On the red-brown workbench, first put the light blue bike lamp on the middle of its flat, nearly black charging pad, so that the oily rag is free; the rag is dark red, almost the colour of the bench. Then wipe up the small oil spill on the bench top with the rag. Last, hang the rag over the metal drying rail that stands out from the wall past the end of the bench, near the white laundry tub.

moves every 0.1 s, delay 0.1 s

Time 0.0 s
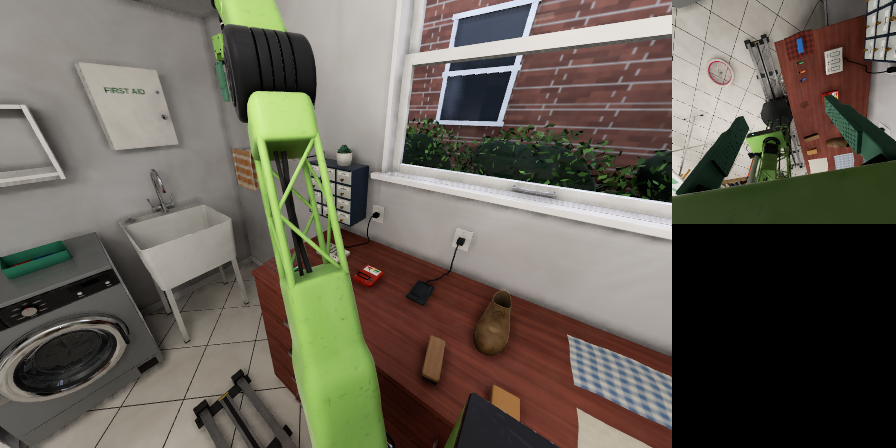C526 R428492448500600500565500576104e471488358 E450527

hold
E510502
E535507
E569513
E599519
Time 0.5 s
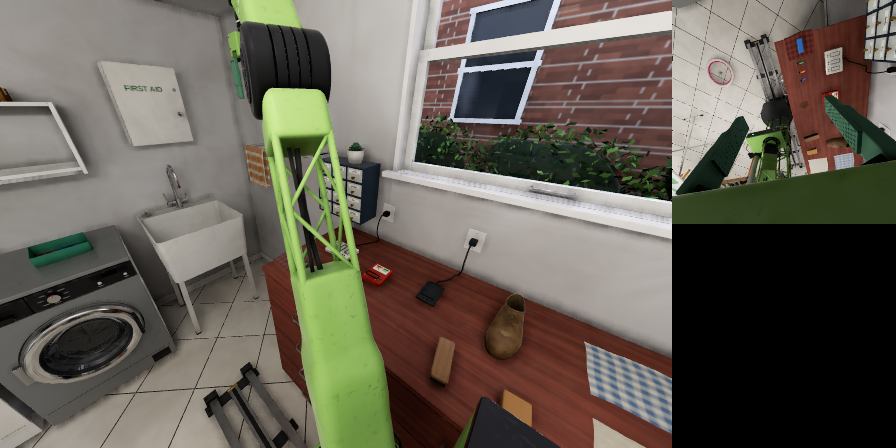C527 R446492453500600500571500571104e481487359 E455528

E615522
E613522
E592518
E557511
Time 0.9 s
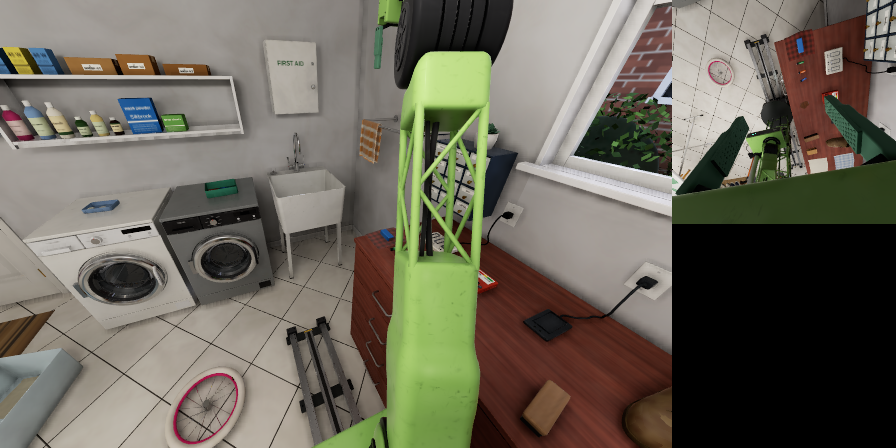C532 R553490452500600500595500530104e542485353 E482533

hold
hold
hold
hold
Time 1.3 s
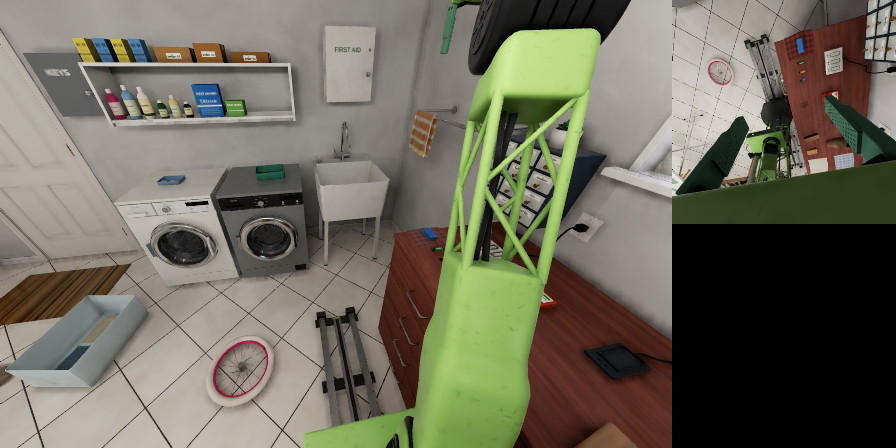C534 R584490442500600500599500517104e559485345 E490535

hold
hold
hold
B495500493
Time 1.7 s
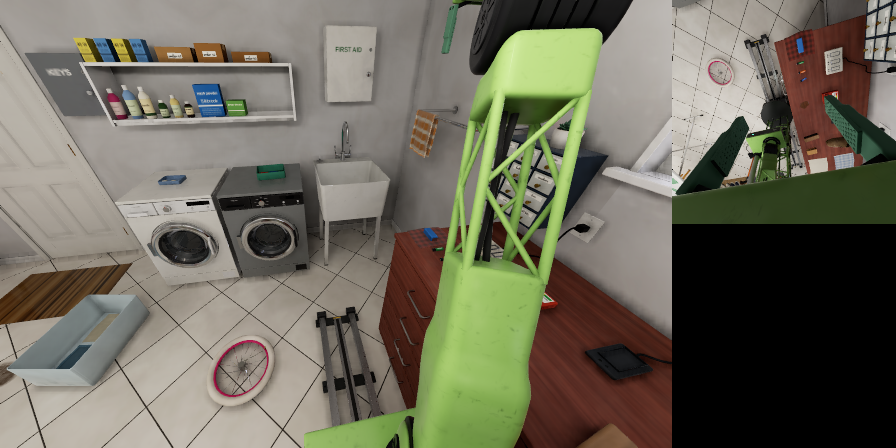C534 R584490441500600500599500517104e559485345 E490535

B486500482
B475500469
B465499457
B457498446
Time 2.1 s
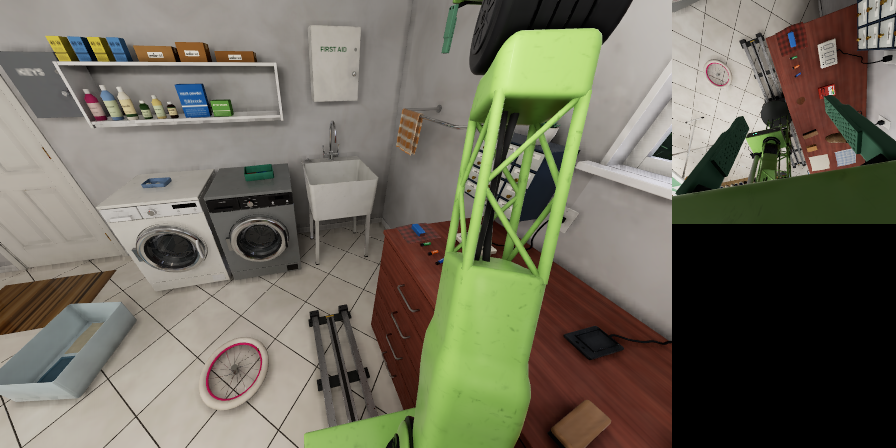C534 R584490441500600500599500517104e557485347 E490535

B450496438
B445493431
B442489427
B442486426
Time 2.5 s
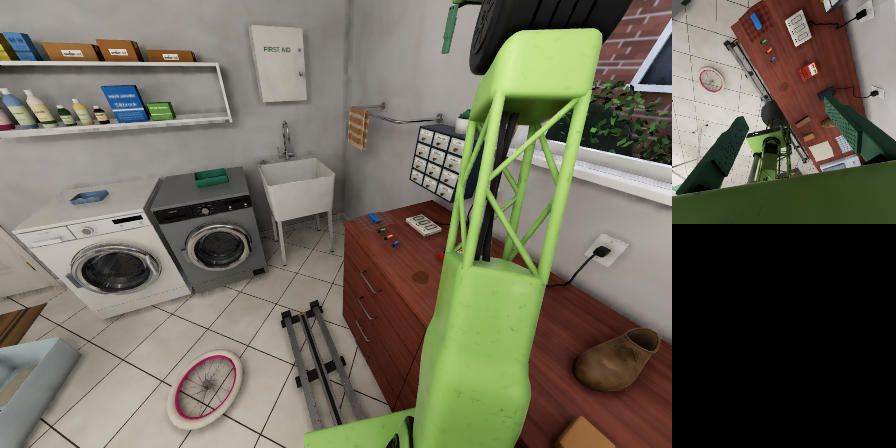C534 R584490441500600500599500517104e555485348 E490535

B443483427
B447480429
B452479434
B459480442
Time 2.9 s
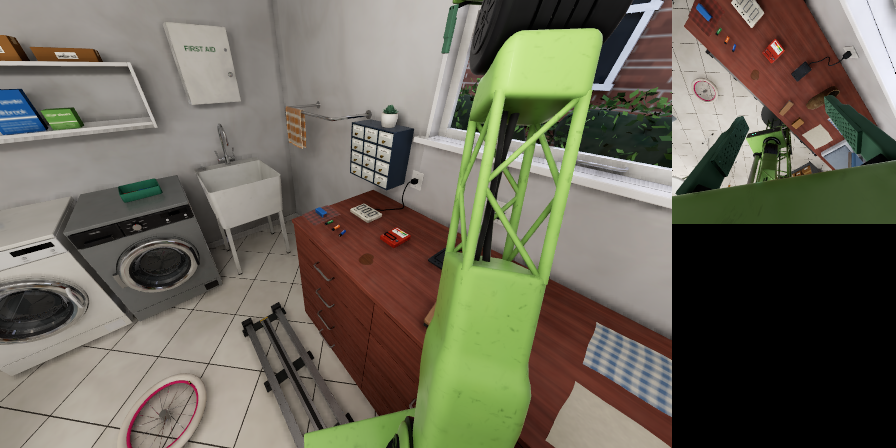C534 R584490441500600500599500517104e555485348 E490535

B467482451
B475485462
B483489474
B492494487
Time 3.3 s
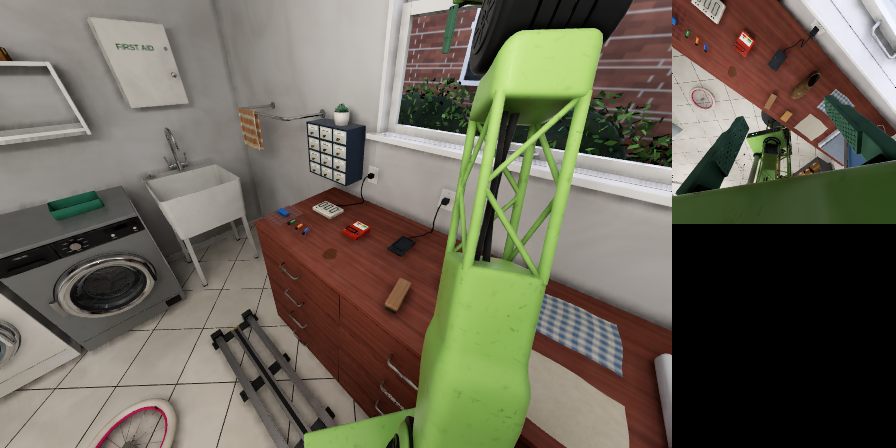C534 R584490441500600500599500517104e557485346 E490535

hold
hold
hold
hold
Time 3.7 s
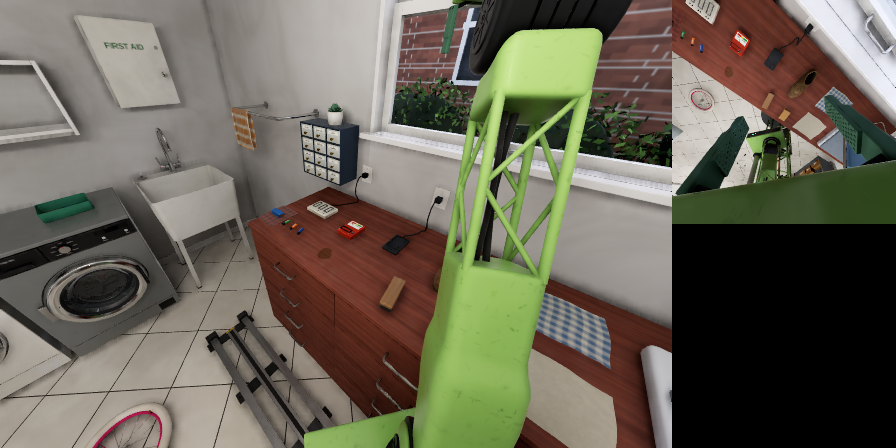C534 R584490441500600500599500517104e559485345 E490535

hold
R498502501
R490509504500499500500
R480518509500498500500
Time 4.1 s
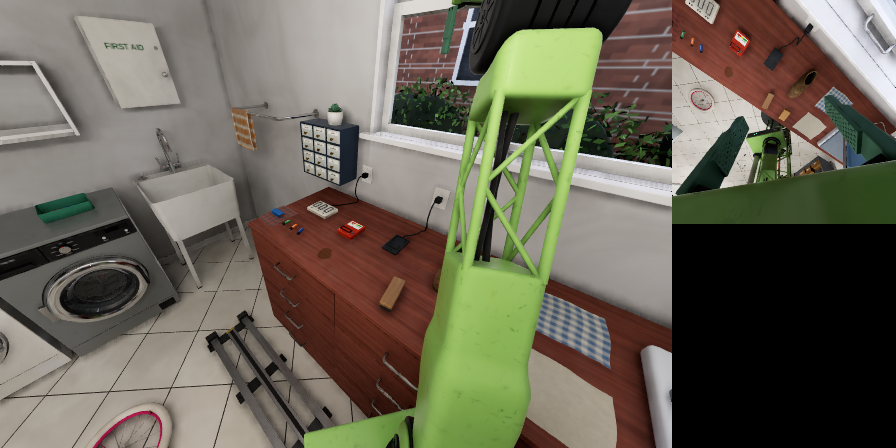C534 R583490442500600500599500517104e559485345 E490535

R471526512500497500500
R466532515500496500500
R463534516500495500500
R463535517500496500500
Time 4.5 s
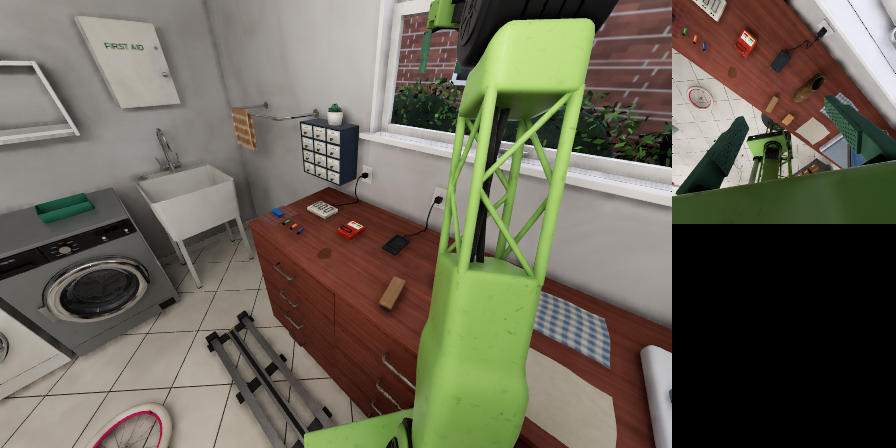C534 R570503448500600500598500522104e553483342 E490535

R463535516501496500500
R463534516501496500500
R463533515500496500500
R464534517500496501500
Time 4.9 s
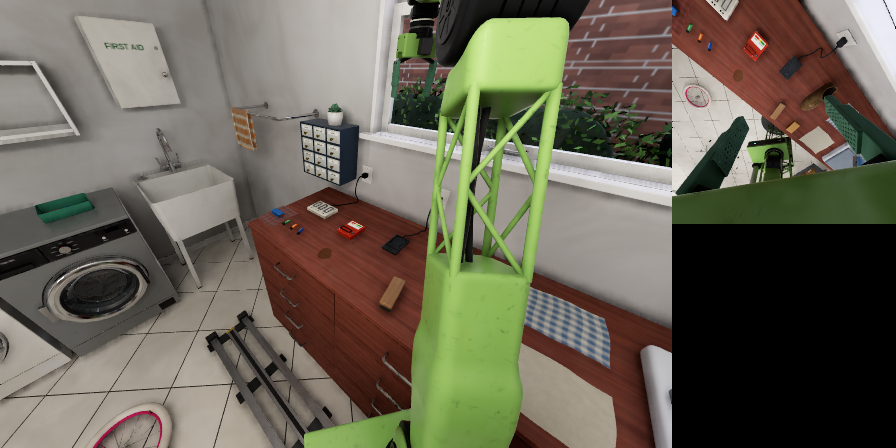C534 R554518455501600500596499528104e546483343 E490535

R463534517500496501500
R463534516500495500500
R463535516501495500500
R464534515501496501500
